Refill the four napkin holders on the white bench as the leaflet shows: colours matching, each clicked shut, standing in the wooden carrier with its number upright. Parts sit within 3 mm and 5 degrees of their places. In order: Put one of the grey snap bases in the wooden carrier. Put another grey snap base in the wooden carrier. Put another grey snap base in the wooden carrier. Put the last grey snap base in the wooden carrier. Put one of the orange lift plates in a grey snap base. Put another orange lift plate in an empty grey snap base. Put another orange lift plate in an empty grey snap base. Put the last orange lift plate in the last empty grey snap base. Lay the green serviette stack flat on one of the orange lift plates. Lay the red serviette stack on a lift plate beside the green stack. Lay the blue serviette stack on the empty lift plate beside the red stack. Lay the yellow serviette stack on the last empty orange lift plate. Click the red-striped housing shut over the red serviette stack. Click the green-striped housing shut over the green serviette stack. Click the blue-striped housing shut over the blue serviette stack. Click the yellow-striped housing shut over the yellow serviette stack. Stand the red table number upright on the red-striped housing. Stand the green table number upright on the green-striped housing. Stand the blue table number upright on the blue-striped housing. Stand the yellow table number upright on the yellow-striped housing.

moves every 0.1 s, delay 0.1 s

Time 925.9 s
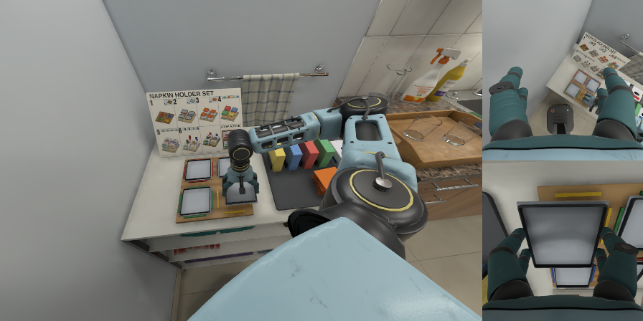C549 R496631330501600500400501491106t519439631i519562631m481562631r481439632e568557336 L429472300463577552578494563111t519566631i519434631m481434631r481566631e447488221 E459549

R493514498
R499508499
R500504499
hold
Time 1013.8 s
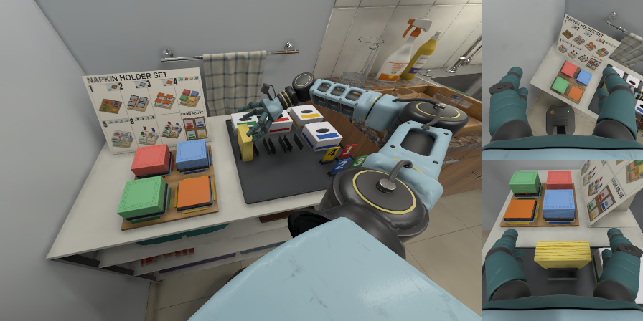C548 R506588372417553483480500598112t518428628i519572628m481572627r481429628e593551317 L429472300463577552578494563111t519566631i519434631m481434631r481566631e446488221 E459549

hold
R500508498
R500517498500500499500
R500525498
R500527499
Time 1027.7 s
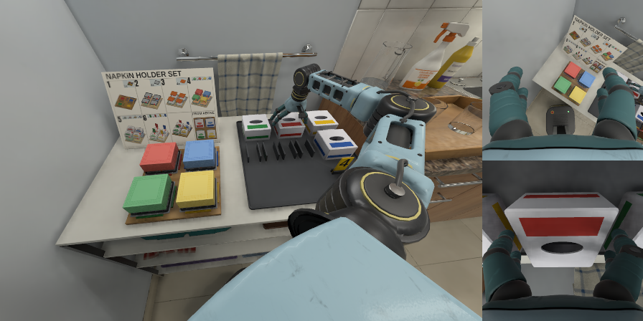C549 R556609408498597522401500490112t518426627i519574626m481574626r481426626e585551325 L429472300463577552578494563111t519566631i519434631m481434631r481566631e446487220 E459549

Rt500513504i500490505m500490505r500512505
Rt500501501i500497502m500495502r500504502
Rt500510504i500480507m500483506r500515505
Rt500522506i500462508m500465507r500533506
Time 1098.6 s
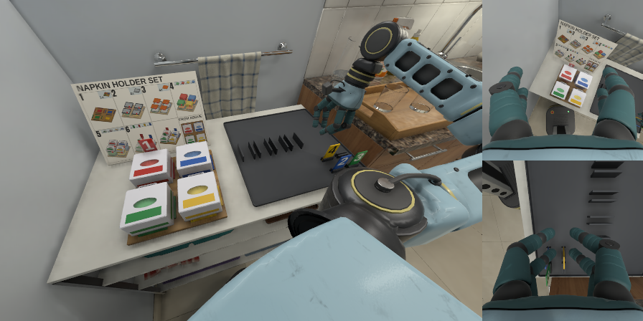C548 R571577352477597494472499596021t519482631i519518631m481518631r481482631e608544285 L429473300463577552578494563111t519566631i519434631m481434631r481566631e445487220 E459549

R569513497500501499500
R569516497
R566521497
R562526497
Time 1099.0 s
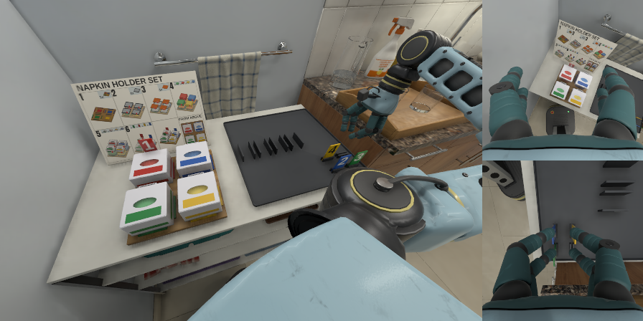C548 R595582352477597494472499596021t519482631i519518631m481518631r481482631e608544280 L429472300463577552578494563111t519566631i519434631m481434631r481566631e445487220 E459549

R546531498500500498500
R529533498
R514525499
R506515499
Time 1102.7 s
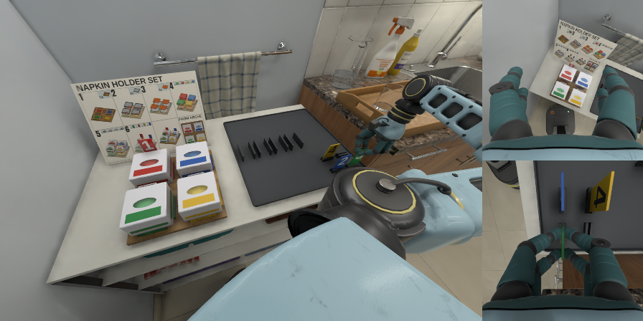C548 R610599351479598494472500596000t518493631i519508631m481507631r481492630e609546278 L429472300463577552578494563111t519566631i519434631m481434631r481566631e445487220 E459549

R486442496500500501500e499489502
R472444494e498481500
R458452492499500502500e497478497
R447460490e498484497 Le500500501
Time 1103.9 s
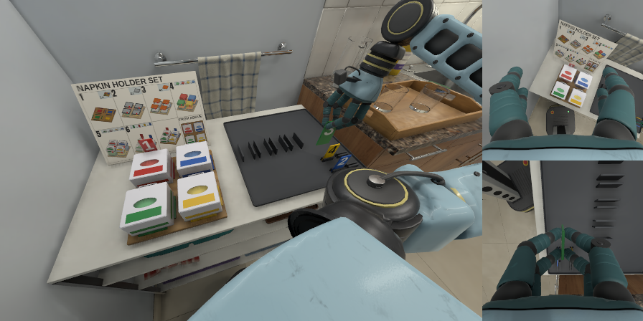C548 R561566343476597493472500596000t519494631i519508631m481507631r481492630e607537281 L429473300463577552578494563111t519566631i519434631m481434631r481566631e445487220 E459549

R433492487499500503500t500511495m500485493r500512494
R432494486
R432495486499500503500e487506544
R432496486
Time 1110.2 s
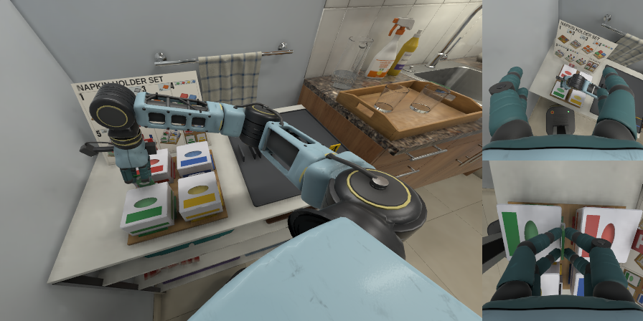C548 R428594319477597496468497595002t519492631i519510632m481509631r481490631e512562334 L429473300463577552578494563111t519566631i519434631m481434631r481566631e446487220 E459549

R510476501t500489500i500509499m500510500r500490500
R527471503t500492500i500506499m500508500r500494500e517489509
R544472506m500504500e533490514
R558476509499501499500i500501500
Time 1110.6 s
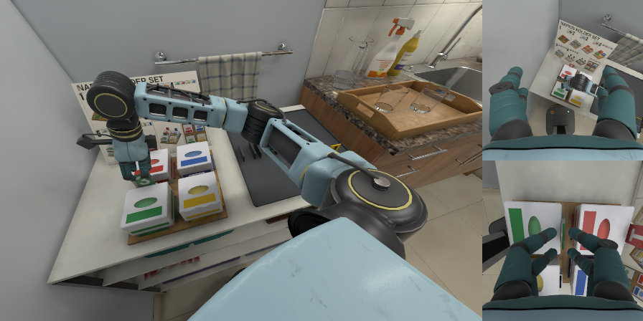C548 R433586319477597496468497595020t519482631i519518631m481517631r481482631e518559337 L429473300464577552578494563111t519566631i519434631m481434631r481566631e446487219 E459549

R565481511
R567486511
R568489511
R568491510
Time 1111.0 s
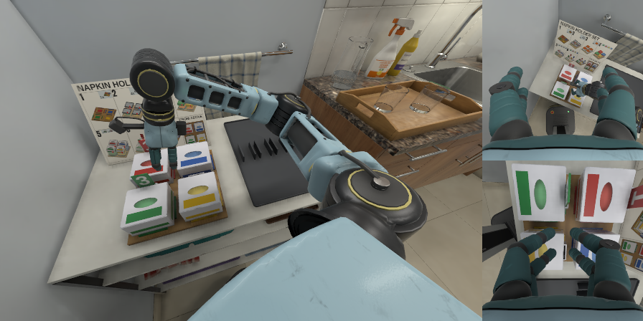C548 R455580323477597496469497595021t519482631i519518631m481518631r481482631e538559341 L429473300463577552578494563111t519566631i519434631m481434631r481566631e446487219 E459549

R568492510
R568494510
R568495510499501498500
R568495510
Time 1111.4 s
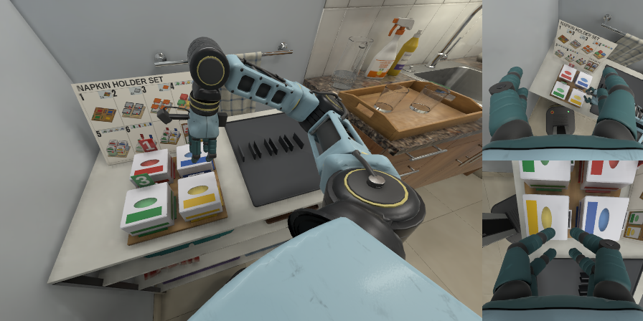C548 R478577327477597496469497595021t519482631i519518631m481518631r481482631e562557338 L429473300464577552578494563111t519566631i519434631m481434631r481566631e446487219 E459549

R568496510
R568497510
R568497510
R569498510e561468434
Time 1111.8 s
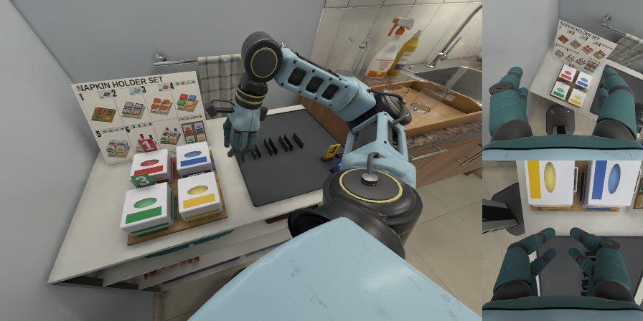C549 R502576331477597495470498595021t519482631i519518631m481518631r481482631e588548322 L429473300464577552578494563111t519566631i519434631m481434631r481566631e445487219 E459549

R568499510499500499500e550473431
R568500510499501499500e539481432
R568500511e529486436
R569501510e521492441
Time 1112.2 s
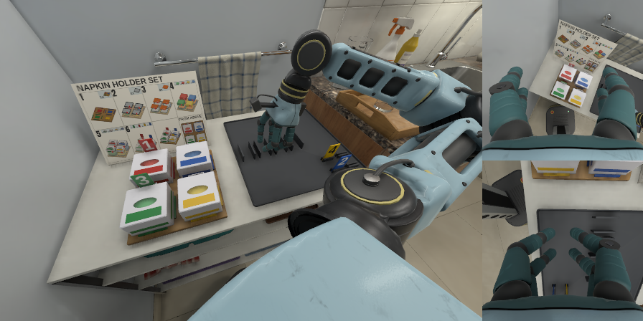C548 R525576335477597495470498596021t519482631i519518631m481518631r481482631e603540298 L429473300464577552578494563111t519566631i519434631m481434631r481566631e445487220 E459549

R569503510
R569504510
R568505511
R568507510500501499500
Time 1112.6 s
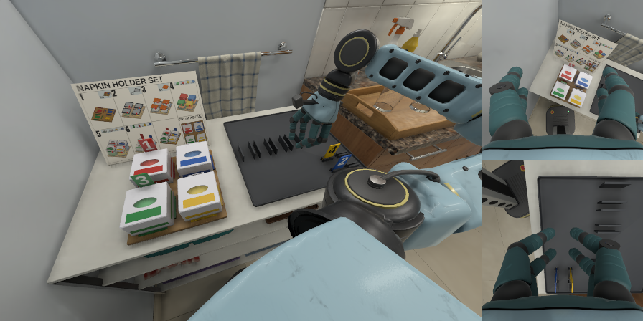C548 R549577339477597494471499596021t519482631i519518631m481518631r481482631e608539281 L429473300464577552578494563111t519566631i519434631m481434631r481566631e445487220 E459549

R568509510
R568511510
R567514510499501498500e501504490
R565520510e501505495
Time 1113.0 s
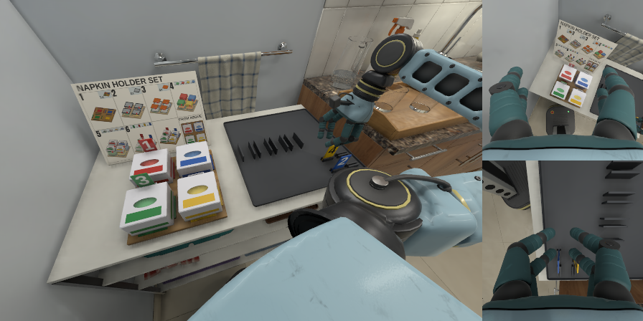C548 R572580343477597494472499596021t519482631i519518631m481518631r481482631e608540274 L429473300463577552578494563111t519566631i519434631m481434631r481566631e445487220 E459549

R560527509e501506498
R544532506e501506499
R527533503
R513526500
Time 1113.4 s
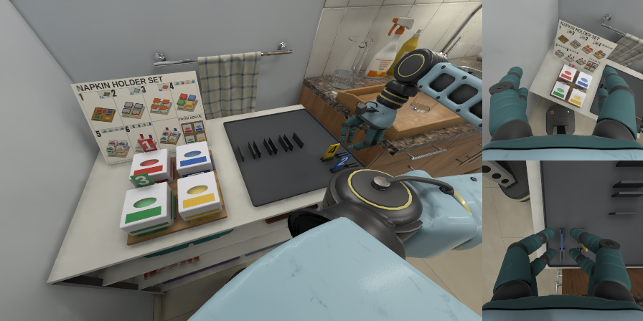C548 R591590346477597493472500596021t519482631i519518631m481518631r481482631e608542273 L429472300463577552578494563111t519566631i519434631m481434631r481566631e445487220 E459549

R505515499
R501506499
hold
hold
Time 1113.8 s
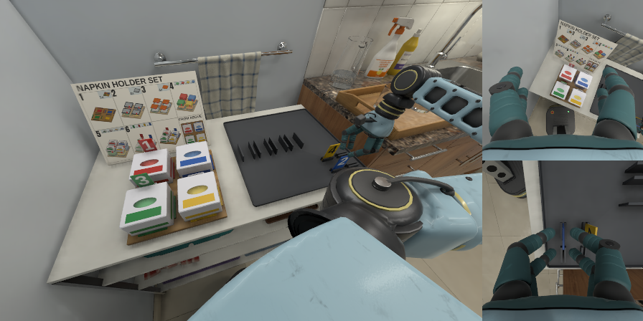C548 R593595346478597494472500596021t519482631i519518631m481518631r481482631e609543273 L429473300463577552578494563111t519566631i519434631m481434631r481566631e445487220 E459549

hold
R500509499
R500519500
R500524500
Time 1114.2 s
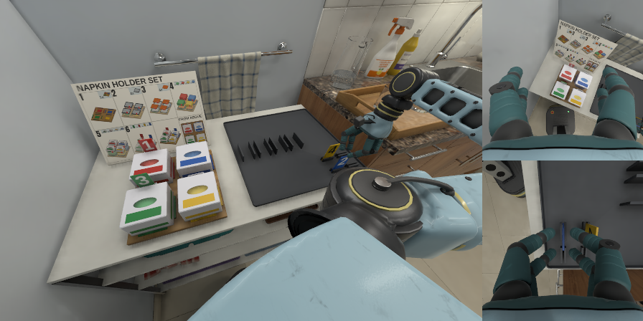C548 R593598346478597494472500596021t519482631i519518631m481518631r481482631e609543273 L429473300463577552578494563111t519566631i519434631m481434631r481566631e445487220 E459549

R500523499
R500516499
R500509499
hold
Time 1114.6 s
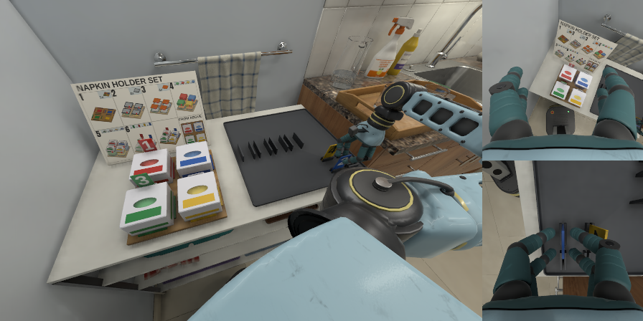C548 R593605346478597493472500596021t519482631i519518631m481518631r481482631e609544274 L429473300463577552578494563111t519566631i519434631m481434631r481566631e445487220 E459549

hold
hold
Rt500505500i500495500m500494500r500505500
hold
Rt500505500i500495500m500494500
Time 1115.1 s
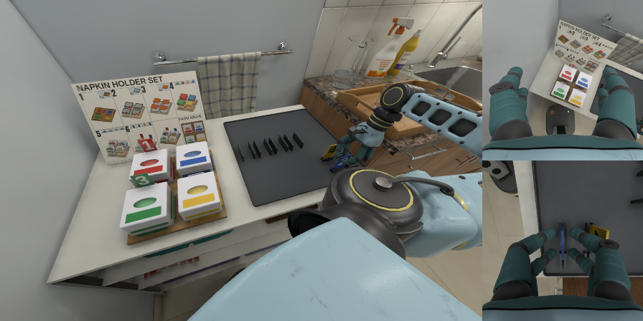C548 R593605346478597494472500596014t519485631i519515631m481514631r481485631e609544274 L429473300463577552578494563111t519566631i519434631m481434631r481566631e445487220 E459549

Rt500505500i500495500m500494500r500505500
Rt500505500i500495500m500494500r500505500
Rt500505500i500495500m500494500
Rt500505500i500495500m500495500r500505500
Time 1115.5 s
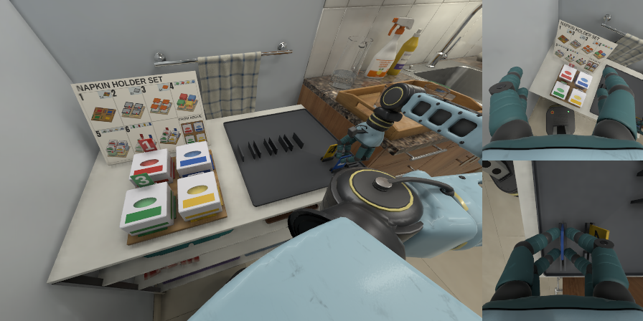C548 R593605346478597494472500596003t519491631i519510631m481508632r481490631e609544274 L429473300463577552578494563111t519566631i519434631m481434631r481566631e445487220 E459549

Rt500501500i500495500m500499499r500505500
Rt500502499i500497499m500495498r500502499
Rt500506497i500492496m500489495r500507496
Rt500510495i500487493m500484492r500512493
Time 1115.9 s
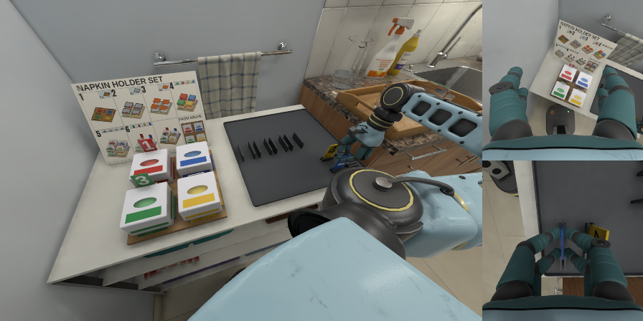C548 R593605346478597494472500596000t519492631i519508631m481508632r481491631e609544274 L429473300463577552578494563111t519566631i519434631m481434631r481566631e445487220 E459549

Rt500510495i500486493m500484492r500514493
R499498498
R499489498
R498479499
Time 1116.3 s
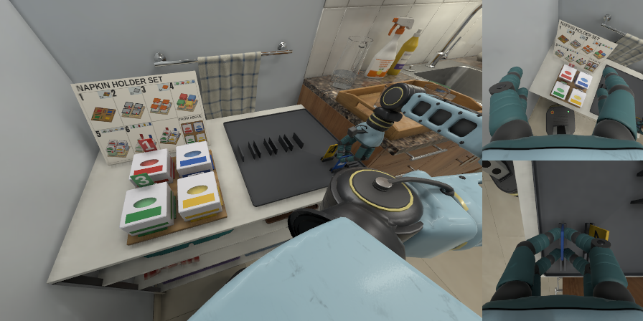C548 R593604346478597494472500596000t519492631i519507631m481507631r481492630e609544273 L429473300463577552578494563111t519566631i519434631m481434631r481566631e445487220 E459549

R488466501
R474459503500501501500
R458461505500501502500e499497513
R446467507499500502500e499499520
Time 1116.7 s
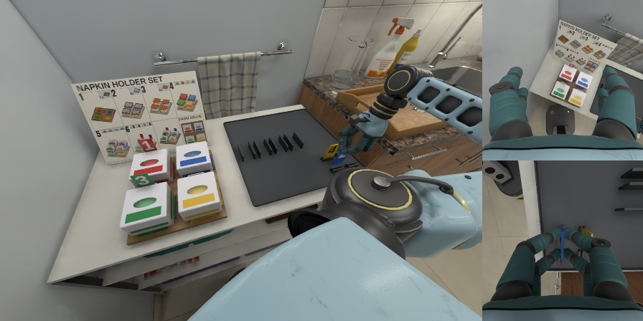C548 R588593347478597494473500596000t519493631i519508631m481507631r481492630e608542274 L429472300463577552578494563111t519566631i519434631m481434631r481566631e445487220 E459549

R438474508499500503500
R435479509
R434482509499500503500
R433483509
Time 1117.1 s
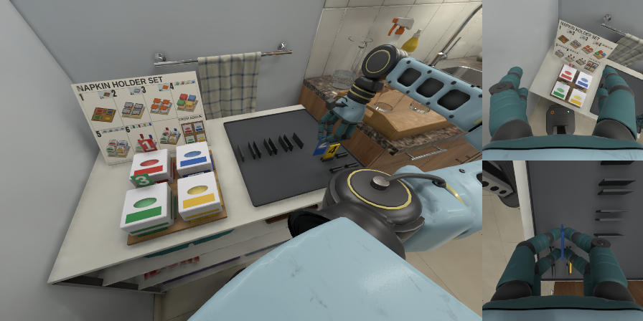C548 R564584351476597493473500596000t519493631i519508631m481507631r481492630e607541285 L429473300463577552578494563111t519566631i519434631m481434631r481566631e445487220 E459549

R432485509500500503500
R432486508500500503500
R432488508500500503500
R432489508500500503500
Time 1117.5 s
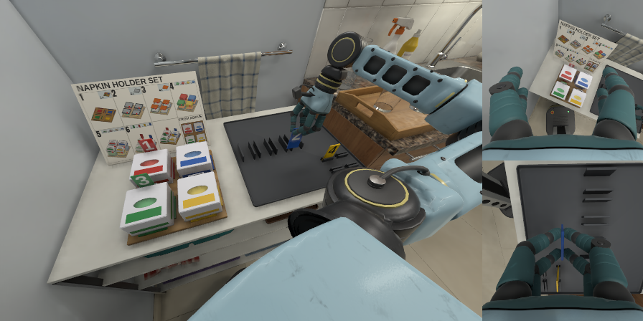C548 R541579355474596492473500596000t519493631i519508631m481507631r481492630e603542301 L429473300463577552578494563111t519566631i519434631m481434631r481566631e445487220 E459549

R431490509500500503500
R431490509500501504500
R431492509 L500500498
R431492509500500503500
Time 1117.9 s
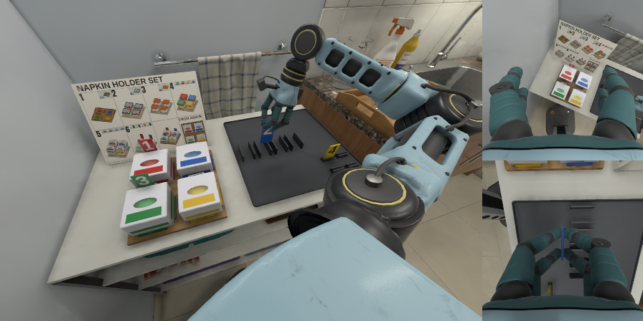C548 R518576358472595492473500596000t519493631i519508631m481507631r481492630e591547319 L429473300463577552578494563111t519566631i519434631m481434631r481566631e445487219 E459549

R431494509500500503500
R431495509500500503500
R431496509500501503500e444510533
R431497508500501503500e441505528
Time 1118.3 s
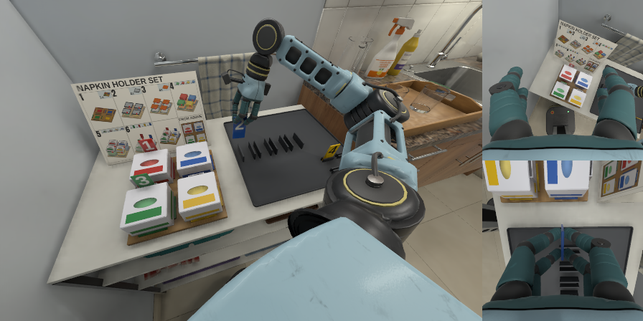C549 R494575362469595490473501596000t519493631i519508631m481507631r481492630e572553334 L429473300463577552578494563111t519566631i519434631m481434631r481566631e445487219 E459549

R431499508e441503522
R431501508501500503500e441502517
R431506508501500503500
R434510508501500503500
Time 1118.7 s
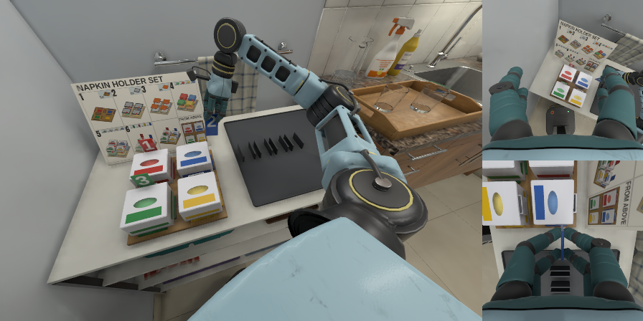C549 R473574365467594489473501596000t519493631i519508631m481507631r481492630e557554339 L429473300463577552578494563111t519566631i519434631m481434631r481566631e446487219 E459549

R447517506501501503500
R462521504
R479520502
R491514501
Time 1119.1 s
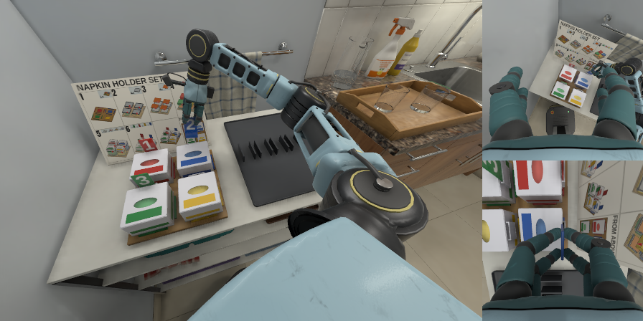C549 R456581368465593489473501596000t519493631i519508631m481507631r481492630e540555341 L429473300463577552578494563111t519566631i519434631m481434631r481566631e446487220 E459549

R497508500501500501500
R500504499
hold
hold
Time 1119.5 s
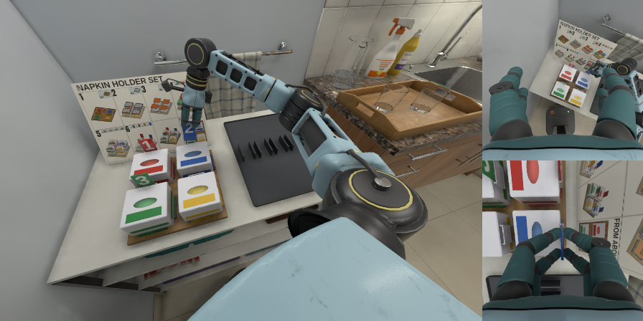C549 R455584368464593490473500596000t519493631i519508631m481507631r481492630e539556341 L429473300463577552578494563111t519566631i519434631m481434631r481566631e446487220 E459549

hold
R500500498501500501500
R499501498502499501500
R499503498503498501500
R499505498503498501500
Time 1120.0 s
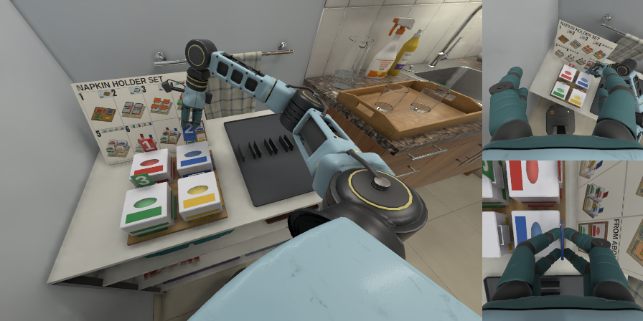C549 R454584368463593491472498596000t519493631i519508631m481507631r481492630e540557341 L429473300463577552578494563111t519566631i519434631m481434631r481566631e446487220 E459549

R500506498
R500505497
R501502495
R502501493i500486493
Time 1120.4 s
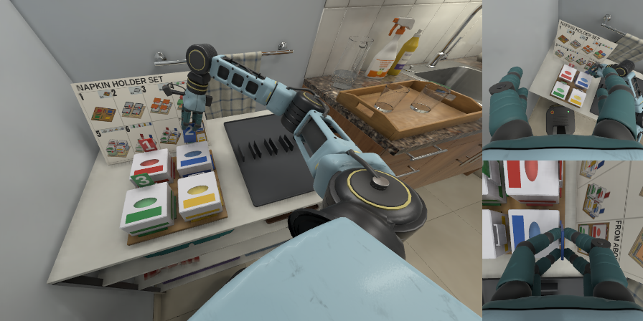C549 R454586367463593492471496596000t519493631i519508631m481507631r481492630e541558341 L429473300463577552578494563111t519566631i519434631m481434631r481566631e446487220 E459549

R502501494
R501503496
R502503499
R504502500
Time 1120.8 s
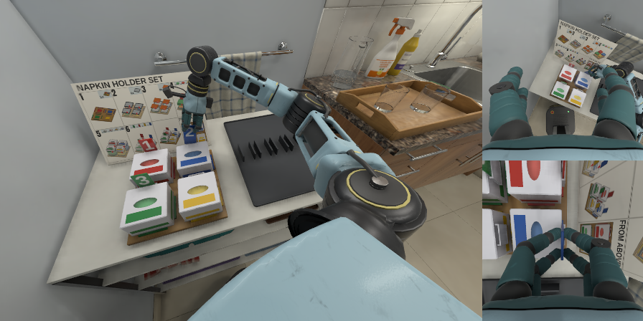C549 R455587366463593492471496596000t519493631i519507631m481507631r481492630e542559341 L429473300463577552578494563111t519566631i519434631m481434631r481566631e446487220 E459549

R504502500500500499500
R502503500500500498500
R498504499501500496500
R495504498502500494500
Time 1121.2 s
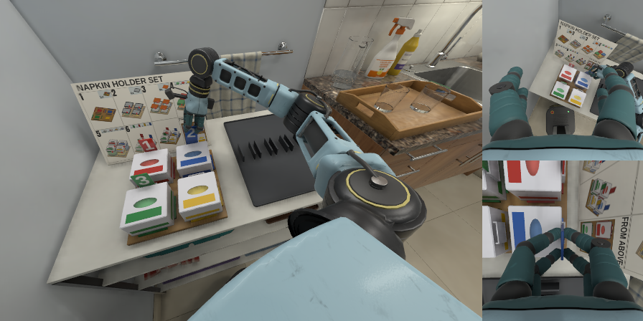C549 R456588367465593493471497596000t519493631i519507631m481507631r481492630e542559341 L429473300463577552578494563111t519566631i519434631m481434631r481566631e446487220 E459549

R494503498502500493500
R494503498502501493500
R494502498502501493500
R495503497502500494500
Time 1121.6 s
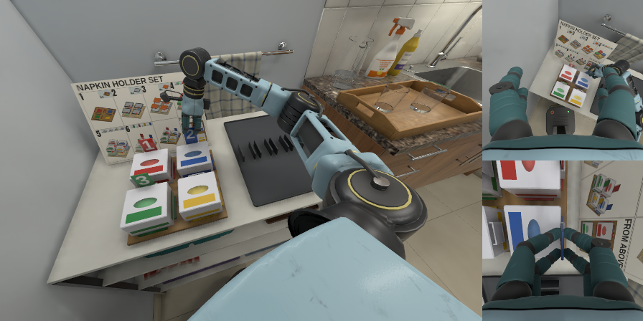C549 R454590367473596495472497596000t519493631i519507631m481507631r481492630e537558341 L429473300463577552578494563111t519566631i519434631m481434631r481566631e446487220 E459549

R496504498502500496500
R497505498
R498506498501500499500
R499506498
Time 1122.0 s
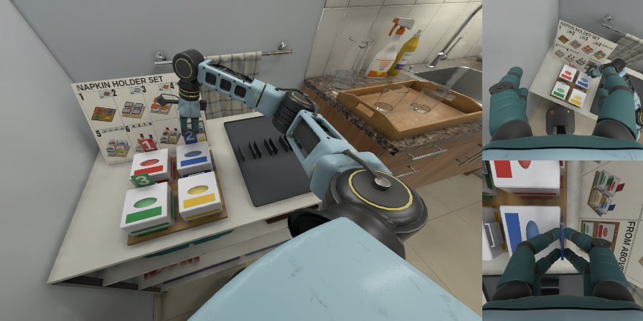C549 R453592366476597496471497596000t519493631i519508631m481507631r481492630e535558341 L429473300463577552578494563111t519566631i519434631m481434631r481566631e446487220 E459549

R499506499501500499500
R499505499
hold
hold
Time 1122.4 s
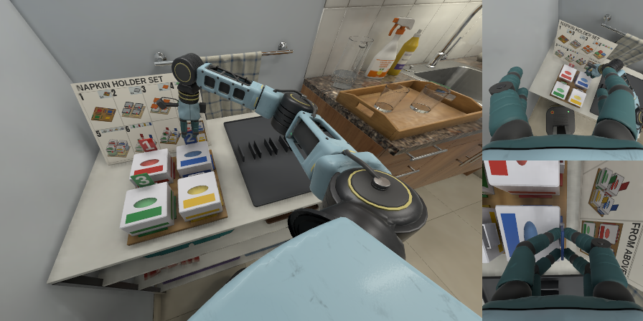C549 R452594367477597497471496596000t519493631i519508631m481507631r481492630e534558341 L429473300463577552578494563111t519566631i519434631m481434631r481566631e446487220 E459549

hold
R500499498t500506498i500490495m500490496r500510496
R500498498t500502500i500497499m500497499r500503499
Rt500499500i500501500m500501500r500499500
R500495499t500497500i500503500m500503500r500497500
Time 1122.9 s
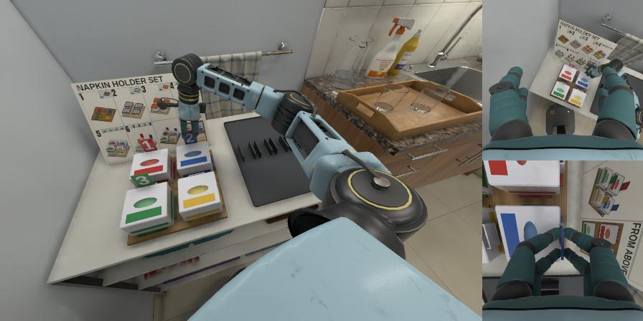C549 R452594366477597497471496596001t519492631i519509631m481508632r481491631e534558341 L429473300463577552578494563111t519566631i519434631m481434631r481566631e446487220 E459549

R502486499t500495500i500505500m500506500r500495500
R507477498t500490500i500510500m500512499r500490500
R523471498t500492500i500508500m500509499r500493500
R541471497499500499500t500495500i500505500r500496500e533489502
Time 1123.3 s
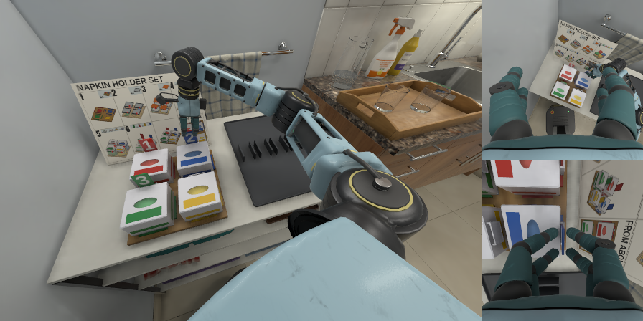C549 R455588366477597497471496596018t519483631i519517631m481517631r481483631e536556341 L429473300463577552578494563111t519566631i519434631m481434631r481566631e446487220 E459549

R555476497t500499500m500501500
R562482496
R564487496
R565490496
